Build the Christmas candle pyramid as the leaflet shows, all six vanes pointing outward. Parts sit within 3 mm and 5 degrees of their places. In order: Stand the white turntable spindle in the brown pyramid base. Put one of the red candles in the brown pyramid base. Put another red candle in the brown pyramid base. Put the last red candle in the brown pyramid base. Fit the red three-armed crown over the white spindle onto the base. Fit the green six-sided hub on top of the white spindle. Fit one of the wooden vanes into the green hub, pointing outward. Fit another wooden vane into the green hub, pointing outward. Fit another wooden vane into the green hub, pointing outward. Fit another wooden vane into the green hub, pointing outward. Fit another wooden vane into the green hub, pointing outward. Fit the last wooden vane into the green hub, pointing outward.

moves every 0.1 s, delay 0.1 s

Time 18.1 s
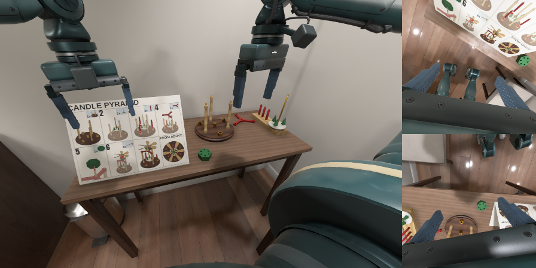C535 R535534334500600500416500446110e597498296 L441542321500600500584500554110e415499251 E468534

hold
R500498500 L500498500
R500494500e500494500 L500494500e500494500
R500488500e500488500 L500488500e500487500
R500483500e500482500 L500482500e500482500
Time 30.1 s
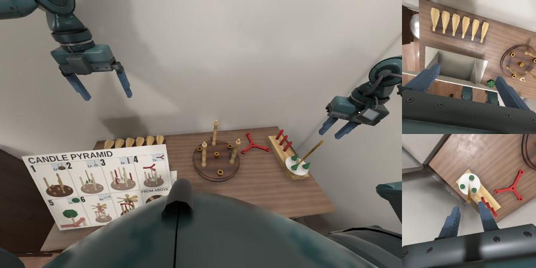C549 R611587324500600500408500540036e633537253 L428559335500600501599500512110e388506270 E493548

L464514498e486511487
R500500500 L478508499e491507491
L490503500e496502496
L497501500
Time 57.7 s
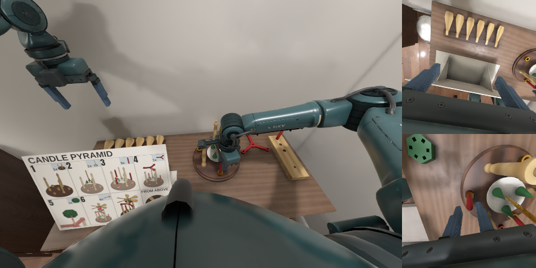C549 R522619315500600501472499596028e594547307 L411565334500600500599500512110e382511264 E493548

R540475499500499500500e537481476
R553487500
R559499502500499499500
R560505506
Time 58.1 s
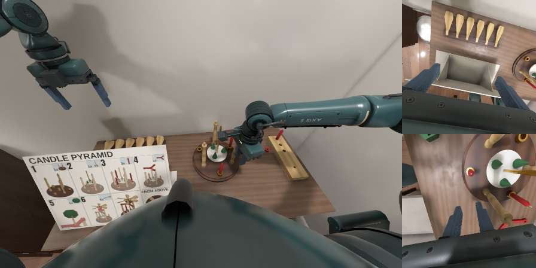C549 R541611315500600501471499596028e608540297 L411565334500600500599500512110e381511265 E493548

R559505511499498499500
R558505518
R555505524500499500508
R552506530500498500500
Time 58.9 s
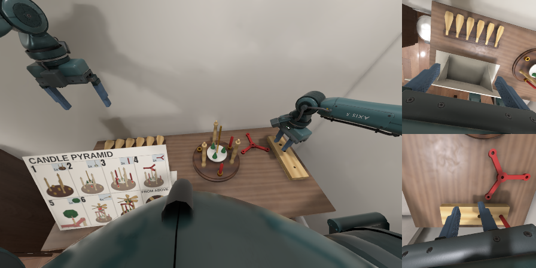C549 R588616338499600500467500594036e625540275 L411565334500600500599500512110e381511265 E493548

R534504550500498499500
R529505550
R524505548
R516504536500499499500
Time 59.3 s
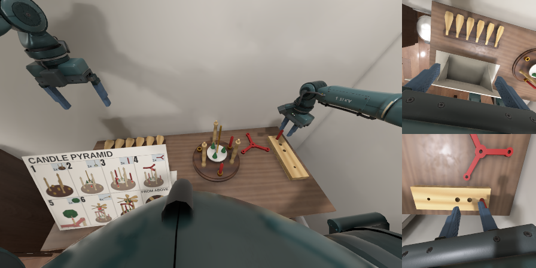C549 R602617359500600500465500594036e617541287 L411565334500600500599500512110e381511264 E493548

R509502523
R504501511
hold
R499500501
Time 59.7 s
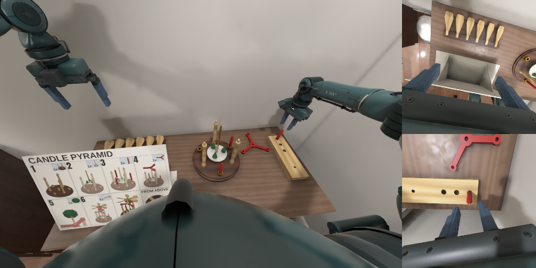C549 R606618368500600499465501594036e609544296 L411565334500600500599500512110e382511264 E493548

hold
hold
R500504500
R500509500
R500516500
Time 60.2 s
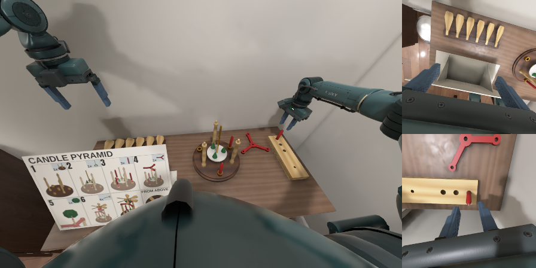C549 R606619368500600500465500594036e609544296 L411565334500600500599500512110e382511265 E493548

R500521499500500501492
R500522500
R500521500
R500515500
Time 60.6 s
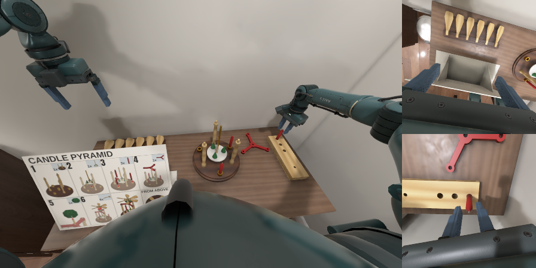C549 R606627368499600500465500594028e607548297 L411565334500600500599500512110e382511265 E493548

R500509500
R500504500
hold
R500500500
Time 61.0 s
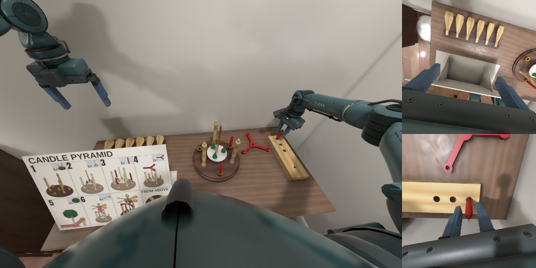C549 R606632368500600500465500594028e605551298 L411565334500600500599500512110e382511265 E493548

R500500500500500500481
hold
hold
hold
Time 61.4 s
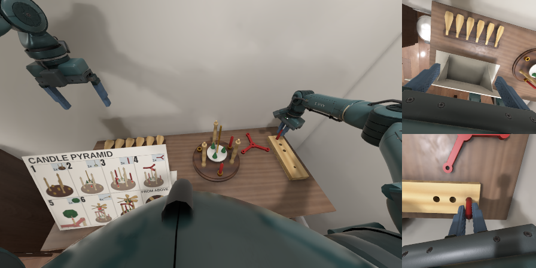C549 R606632368500600500465500594013e605551298 L411565334500600500599500512110e382511264 E493548

hold
R500500500500500500496
R500500500500500500504
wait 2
R500496500
R500491500
R500484500
R498478500
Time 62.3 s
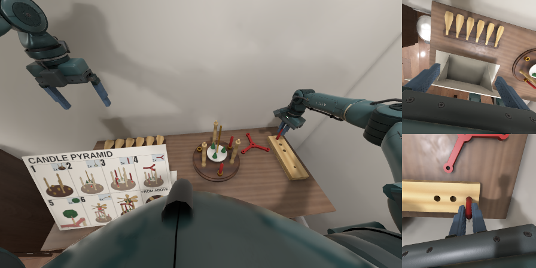C549 R606630368500600500465500594012e606550298 L411565334500600500599500512110e382511264 E493548

R484469497500497500500
R468463494500494500500e510477493
R457462493500493499500
R453466492499493500500
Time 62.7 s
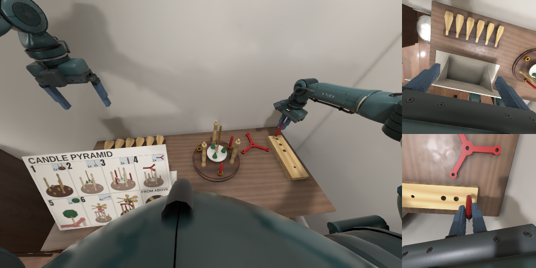C549 R599617367500600500460499592012e610543295 L411565334500600500599500512110e381511264 E493548

R451469491499492500500
R450470491500492500500
R449470491500492501500
R449470491499492501500
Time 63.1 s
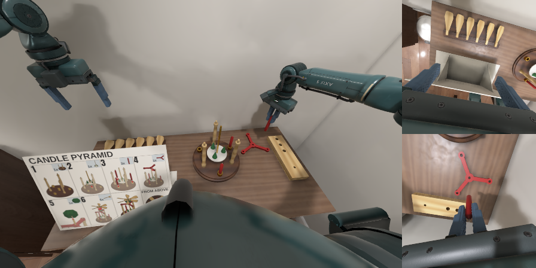C549 R578603363501600500450500587012e609537296 L411565334500600500599500512110e381511264 E493548

R450471491499492500500e484485512
R449472491500491500500e481483513
R449473491500491500500
R449474491500492500500
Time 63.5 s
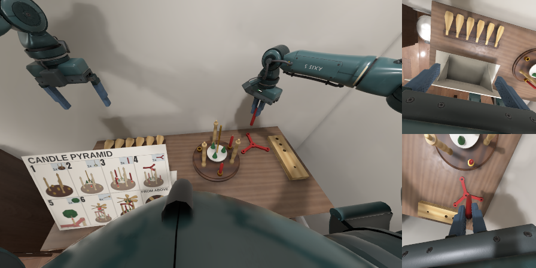C549 R555589358501600500439501579012e602530301 L411565334500600500599500512110e382511264 E493548

R448478491500492501500
R447482490499492501500
R447487490499491500500
R447494490500491500500
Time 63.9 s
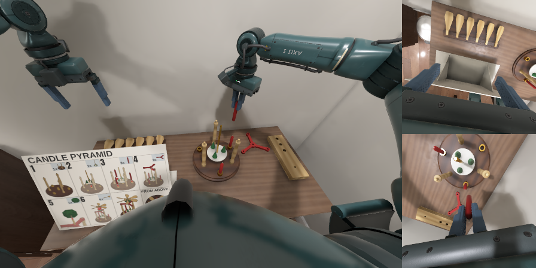C549 R532579354501600500429501571012e590525308 L411564334500600500599500512110e382511264 E493548

R448506491500492500500
R453518491500492500500
R462530492500493501500e472511509
R471539494500495501500
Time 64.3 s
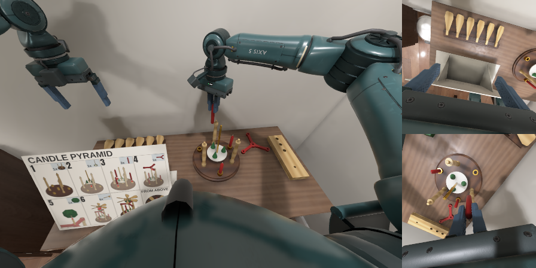C549 R510581350502600499421502561012e574526314 L411564334500600500599500512110e382511265 E493548

R480545496500497501500
R487548497
R493547499501499500500
R496544499
